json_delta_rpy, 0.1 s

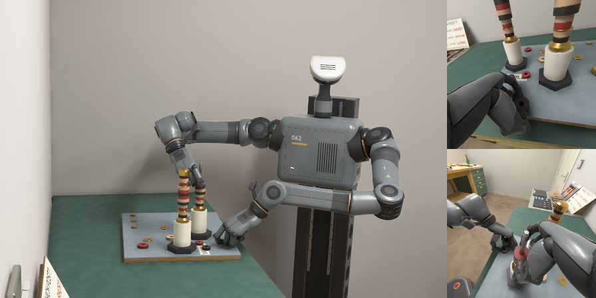R 518 -257 182, -31 36 -88, 85 53 -8, 16, tips 17 23 108, 26 68 110, 6 44 65, -13 42 58. L 532 -146 16, -25 -35 -90, -89 45 7, 16, tips 17 -23 108, 26 -68 109, 6 -44 65, -13 -42 58. Camera 2174 550 648, -90 -40 -18, -41 91 4

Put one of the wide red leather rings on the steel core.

{"right": {"position": {"x": 0.2, "y": -0.4, "z": -1.0}, "grip": 0.02}, "left": {"grip": 0.02}}
